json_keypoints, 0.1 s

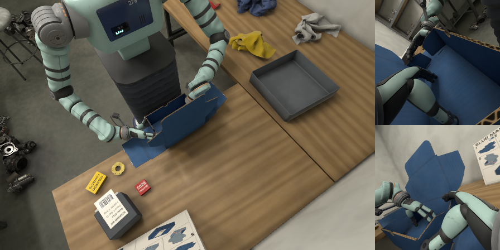R 339 -99 904, -11 97 -22, 97 16 20, 81, tips 13 -29 92, 18 105 94, 6 106 94. L 375 23 853, 10 -1 -99, -16 99 -3, 81, tips 13 10 102, 18 -90 104, 3 -90 106. Base. Camera 791 -159 1710, -41 19 -89, 53 84 -6
{"right": {"points": [352.8, -215.5, 930.3, 290.9, -107.0, 893.9, 388.1, -91.3, 914.4], "thumb": [13.2, -28.8, 91.6], "index": [17.5, 104.8, 93.8], "middle": [6.2, 106.4, 93.9]}, "left": {"points": [363.3, 24.4, 972.2, 367.3, 72.6, 851.4, 383.5, -26.6, 854.2], "thumb": [12.8, 10.0, 102.3], "index": [18.1, -89.6, 104.0], "middle": [3.1, -89.6, 105.7]}, "base": [0.0, 0.0, 0.000]}

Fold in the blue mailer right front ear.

{"right": {"points": [358.7, -215.9, 927.0, 296.8, -107.3, 891.2, 393.5, -91.7, 911.0], "thumb": [13.2, -24.8, 94.6], "index": [17.5, 102.8, 95.8], "middle": [3.2, 106.4, 93.9]}, "left": {"points": [364.1, 24.8, 962.8, 367.4, 70.4, 842.7, 382.3, -20.4, 843.9], "thumb": [15.9, 5.9, 103.3], "index": [18.0, -89.8, 104.4], "middle": [5.1, -79.6, 106.7]}, "base": [0.0, -0.1, 0.000]}
